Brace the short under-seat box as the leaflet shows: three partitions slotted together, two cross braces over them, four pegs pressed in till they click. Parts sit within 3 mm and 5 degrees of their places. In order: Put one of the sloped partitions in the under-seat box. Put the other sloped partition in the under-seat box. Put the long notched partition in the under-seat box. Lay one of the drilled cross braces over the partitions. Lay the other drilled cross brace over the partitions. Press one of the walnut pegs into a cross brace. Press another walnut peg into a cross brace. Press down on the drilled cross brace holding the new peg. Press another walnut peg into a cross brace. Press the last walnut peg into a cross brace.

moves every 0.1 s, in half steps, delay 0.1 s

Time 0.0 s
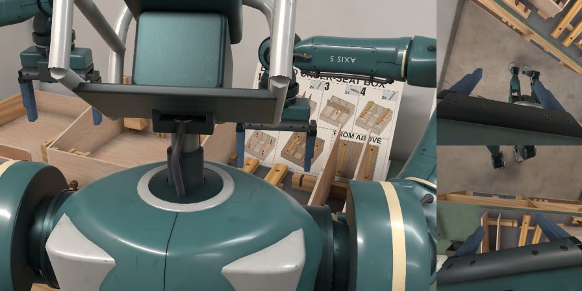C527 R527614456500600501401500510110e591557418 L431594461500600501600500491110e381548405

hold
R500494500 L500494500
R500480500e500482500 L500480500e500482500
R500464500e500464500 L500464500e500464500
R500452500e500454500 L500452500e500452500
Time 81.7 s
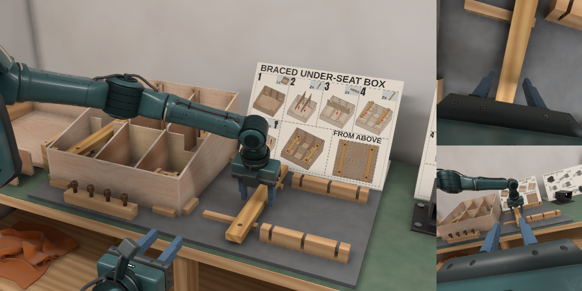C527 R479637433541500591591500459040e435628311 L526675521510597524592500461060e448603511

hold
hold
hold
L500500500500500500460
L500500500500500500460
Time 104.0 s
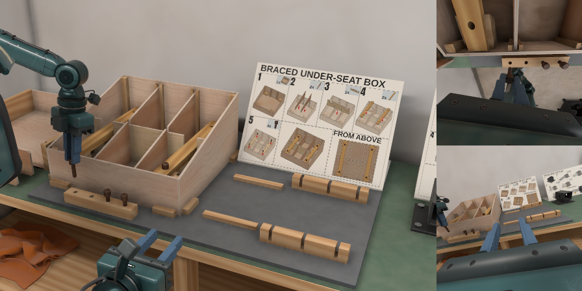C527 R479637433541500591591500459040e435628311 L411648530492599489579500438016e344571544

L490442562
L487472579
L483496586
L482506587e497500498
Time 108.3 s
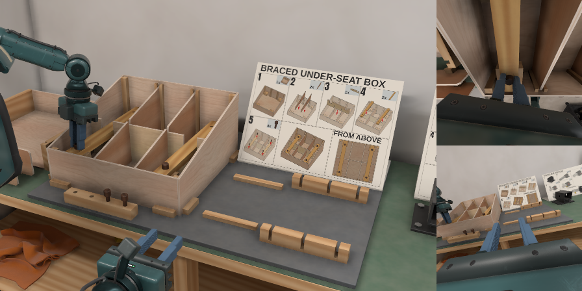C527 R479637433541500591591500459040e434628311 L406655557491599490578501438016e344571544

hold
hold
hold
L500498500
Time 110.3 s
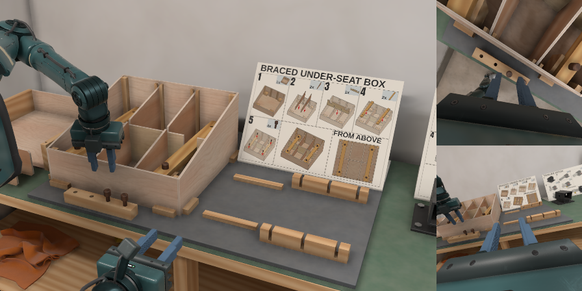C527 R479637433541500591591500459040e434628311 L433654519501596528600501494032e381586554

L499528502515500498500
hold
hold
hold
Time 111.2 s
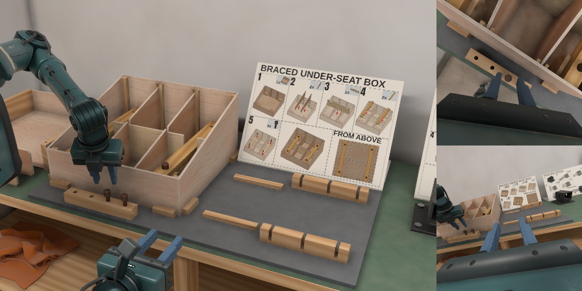C527 R479637433541500591591500459040e434628311 L433660520503593537600500494032e385588554

L501534505
L499532502
L499522502
hold
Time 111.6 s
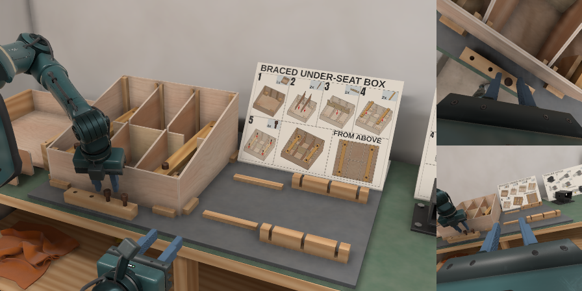C527 R479637433541500591591500459040e434628311 L433666521502593537600500495032e386590553

hold
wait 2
L500500500500500500468
hold
hold
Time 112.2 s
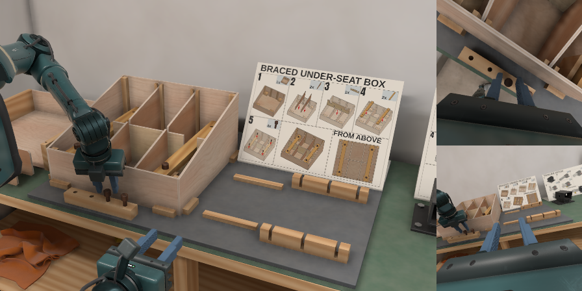C527 R479637433541500591591500459040e434628311 L433666521502593537600500495025e386590553

hold
hold
hold
L500490500
L500472500
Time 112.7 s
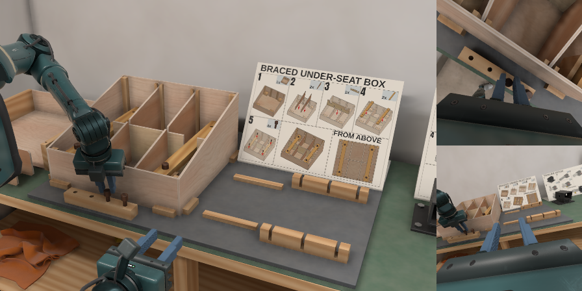C527 R479637433541500591591500459040e434628311 L433666521502593537600500495016e386590553

L500452500498500499500
L502438501493500500500
L503422502485500502500
L505406503475500503500
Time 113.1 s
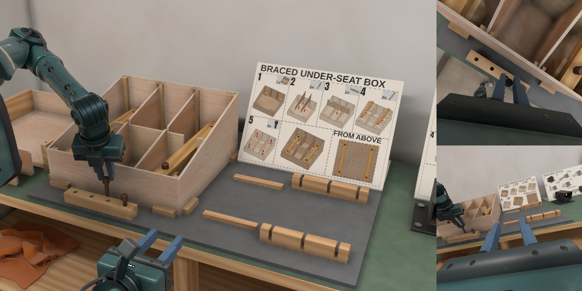C527 R479637433541500591591500459040e434628311 L434653521502595532600500495016e380585554

L502400513473500502500
L497406531476502502500
L489428557483502501500e428478487
L481458585497500501500e428488484
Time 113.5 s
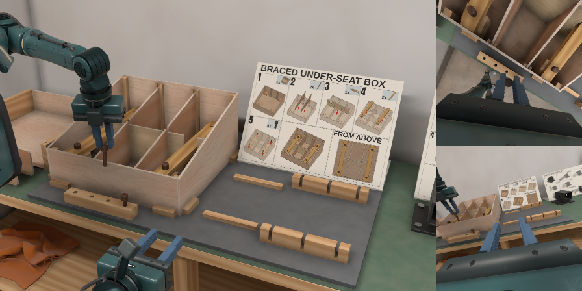C527 R479637433541500591591500459040e435628311 L433634527501599516600500494016e365577552

L474482604507500500500e431492479
L470494611512500500500
L470498611514500499500
L471496609516500500500
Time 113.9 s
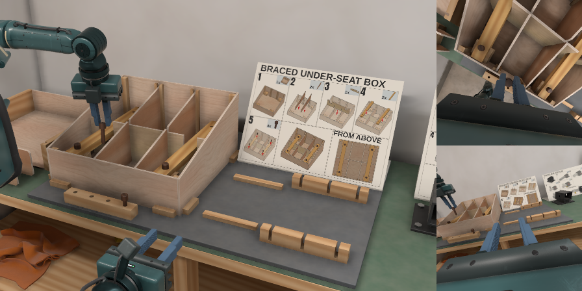C527 R479637433541500591591500459040e435628311 L427632549501598522600500494016e352575548

L473494610514500499500
L474496613514500499500e469496486
L478496613513498498500e482502491
L489496610513498498500
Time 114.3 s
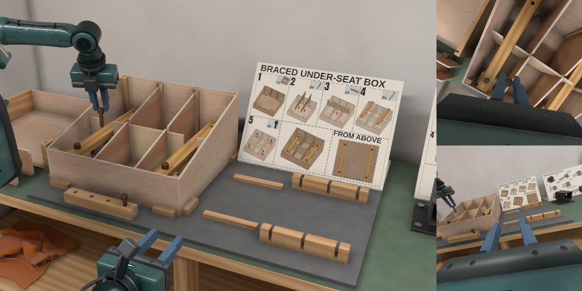C527 R479637433541500591591500459040e435628311 L421631572502595531600500494016e346574545

L500496612510500499500
L511498609507502500500
L523498608507500500500
L534500605
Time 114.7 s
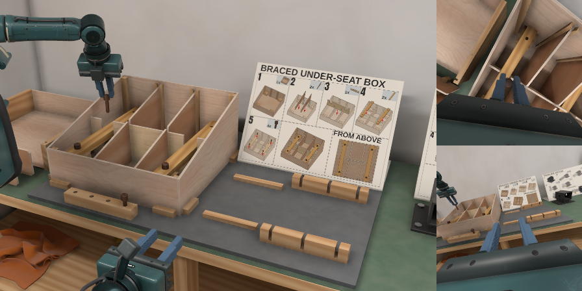C527 R479637433541500591591500459040e435628311 L423630595502593536600500494016e352575548

L543500603
L546500601
L543512591
L538530577
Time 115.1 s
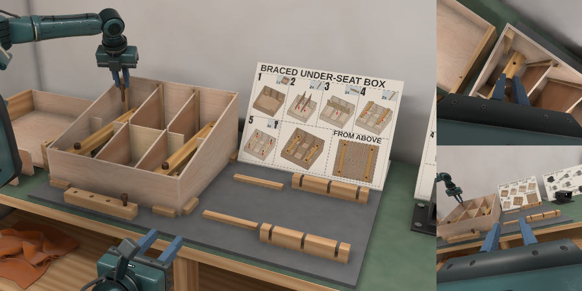C527 R479637433541500591591500459040e435628311 L430630614502593536600500494016e364577552

L527544552
L513548524
L506540506
L503524499
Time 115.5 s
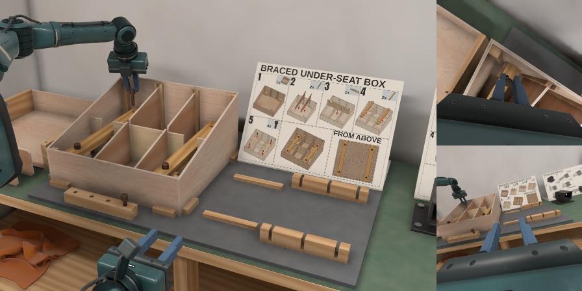C527 R479637433541500591591500459040e435628311 L434639624502593537600500494016e376581554

L504510498
hold
hold
hold
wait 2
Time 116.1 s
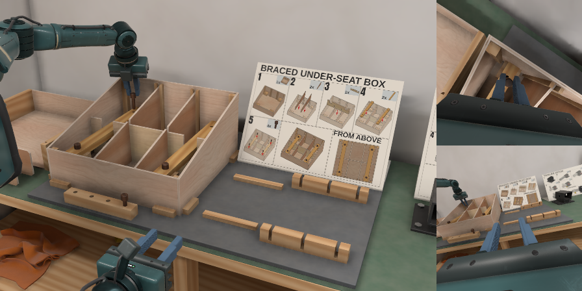C527 R479637433541500591591500459040e435628311 L434641623502593537600500494016e377581554

L498508503
L497516505
L497520505
L501520503
L500520500
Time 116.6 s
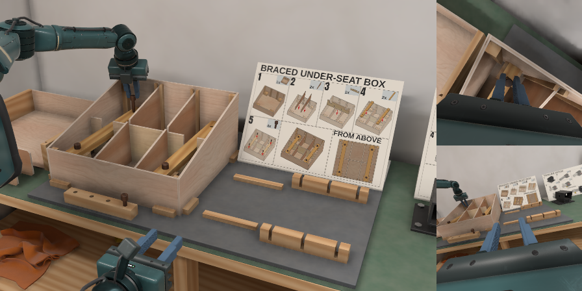C527 R479637433541500591591500459040e435628311 L434644624502593537600500494016e378582554

L500518500
L500510500
hold
hold
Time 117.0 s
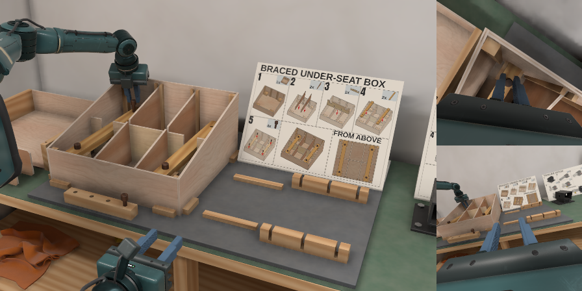C527 R479637433541500591591500459040e435628311 L434647624502593537600500494016e378583554

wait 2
L500514500
L500526500
L500534500
L500536500498500499500
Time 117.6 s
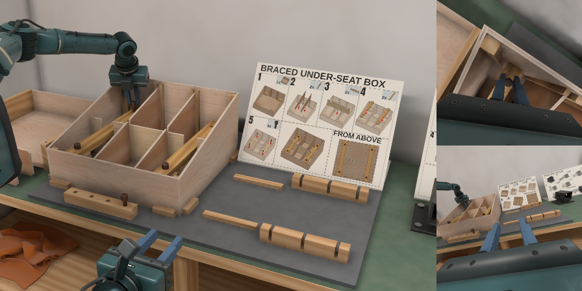C527 R479637433541500591591500459040e435628311 L434649624502593537600500494016e379583554

L500544500
L500546500
L501534498499500502500
hold
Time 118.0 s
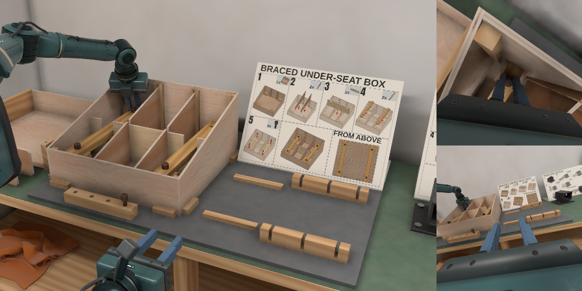C527 R479637432541500591591500459040e435628311 L434654624503593538600499495017e380584554

hold
hold
hold
L500510500
L500500500
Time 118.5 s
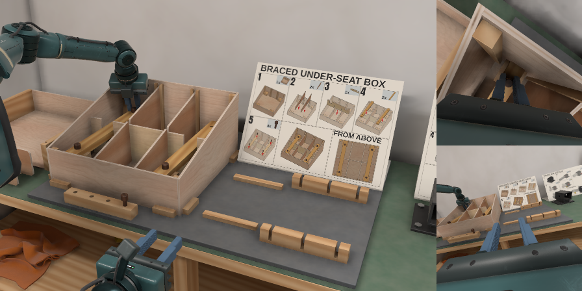C527 R479637432541500591591500459040e435628311 L434654624503592538600499495016e380584554

L500498500
L500496500
hold
hold
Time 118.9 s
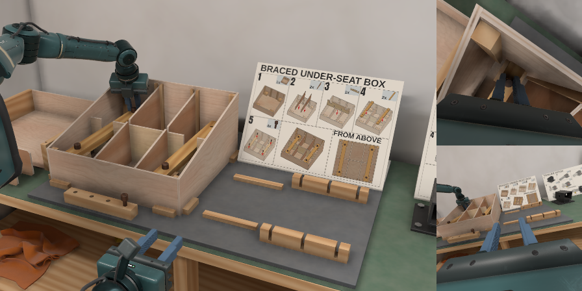C527 R479637433541500591591500459040e435628311 L434654624502593537600499495016e380584554

L501496498500500500516
hold
hold
hold
hold
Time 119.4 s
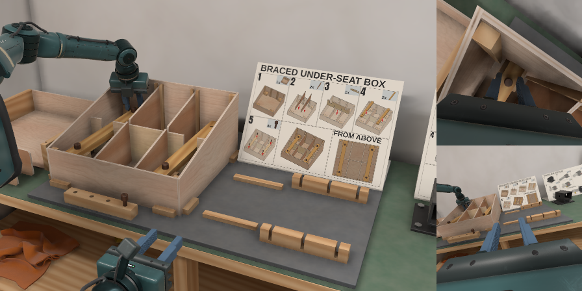C527 R479637433541500591591500459040e435628311 L434653624503593537600499495032e379584554

hold
L500488500
L500466500
L501442494500502500500
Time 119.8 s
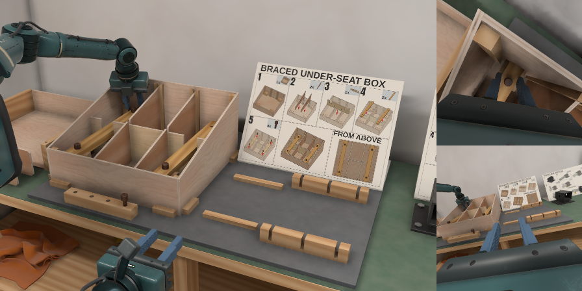C527 R479637433541500591591500459040e435628311 L434650624502593537600499495032e379583554

L503422480500504500500
L504426455497508501500
L506452424495514501500
L509482400493518503500
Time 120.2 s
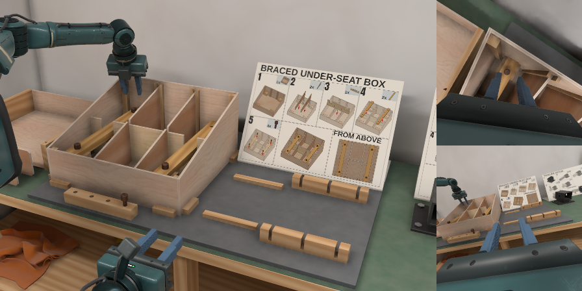C527 R479637433541500591591500459040e435628311 L435637617504593536600499490032e373580554

L510502391492518505500
L509510389492520505500e465494495
L510512387491520504500e471498494
L510512387491520504500e477498495
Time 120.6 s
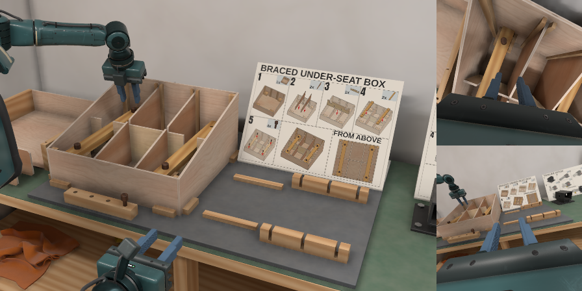C527 R479637433541500591591500459040e435628311 L437637592507595531597501475032e363577552

L510512387491520504500e486498496
L508512386491520504500
L508512386491520504500
L510512387491520504500
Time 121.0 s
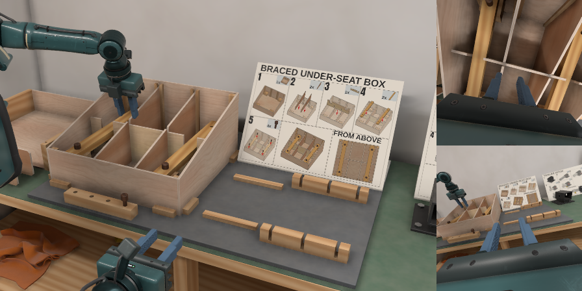C527 R479637433541500591591500459040e435628311 L439639572508596525593502462032e360577551

L509512389491520504500
L510512387491520504500
L509510389491520504500
L509510389491520504500
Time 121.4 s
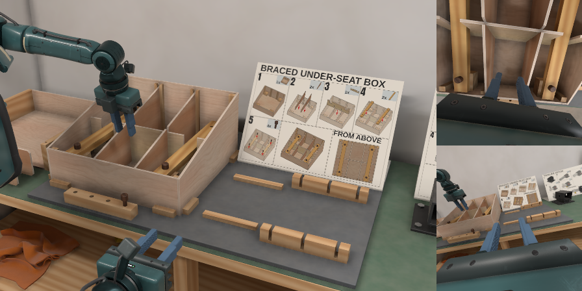C527 R479637433541500591591500459040e435628311 L441641548509598519586502449032e362577552

L509510389492520505500
L508514390493520503500
L509520393496520500500
L511536413504516493500
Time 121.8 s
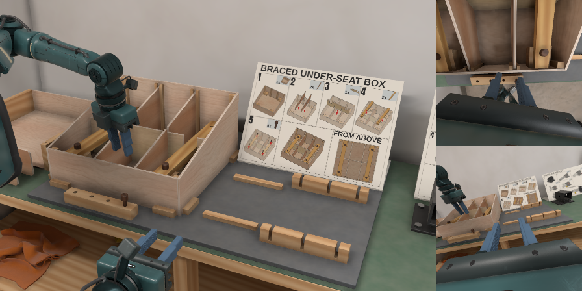C527 R479637433541500591591500459040e435628311 L443644522510599513577501436032e374581554

L510558441516512486500
L508568467520508479500e540526499
L506560487520504479500
L504540498515500483500
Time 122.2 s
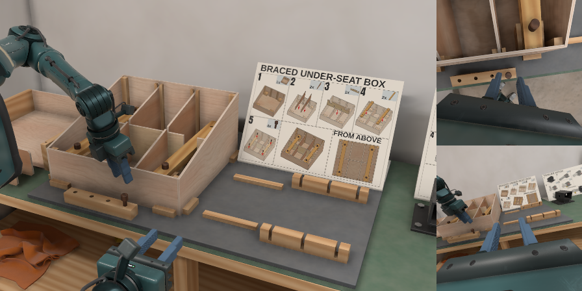C527 R479637433541500591591500459040e435628311 L445655514521595523573501431032e382586554

L502520501
hold
hold
L500500500
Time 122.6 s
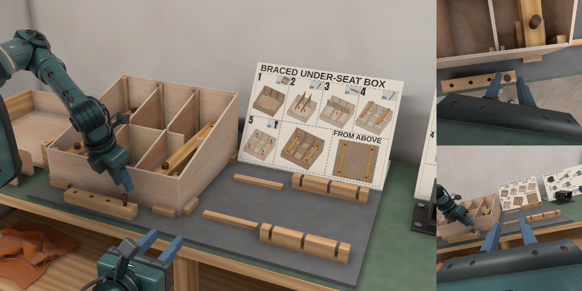C527 R479637433541500591591500459040e435628311 L445659514525593527573500432032e384588554

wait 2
L501512503
L503526507499500497500
L501534505
L501532503
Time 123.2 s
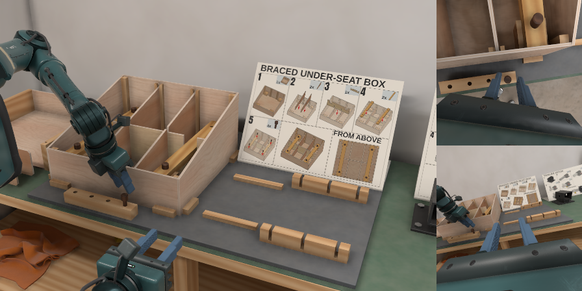C527 R479637433541500591591500459040e435628311 L446663515526593527573499432032e384589554

L500520500
L500508500
hold
hold
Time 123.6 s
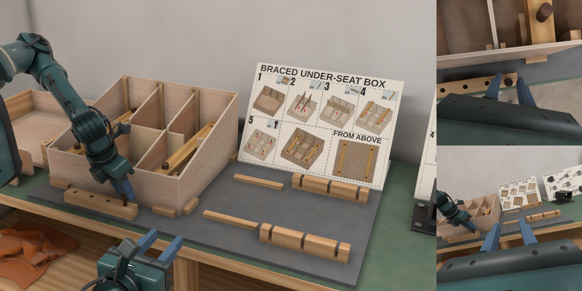C527 R479637433541500591591500459040e435628311 L446666515527593527573499432032e385590554

hold
L500500500500500500468
hold
hold
hold
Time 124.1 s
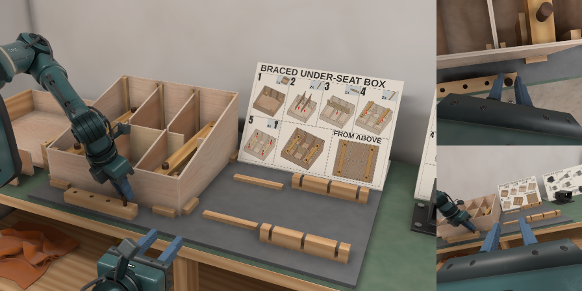C527 R479637433541500591591500459040e435628311 L446666515527593527573499432017e385590554

hold
hold
L500490500
L500472500
L501452503498500503500
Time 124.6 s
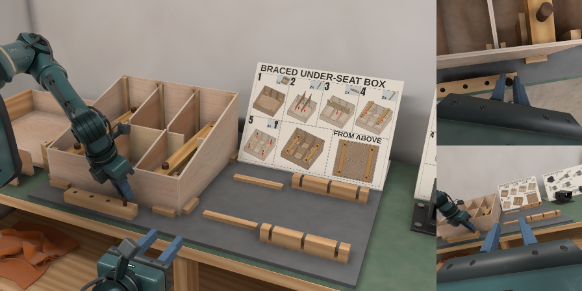C527 R479637433541500591591500459040e435628311 L446665515527593527573499432016e384589554

L501436503494500506500
L501420503488500512500
L500406504484500518500
L506400513481500519500
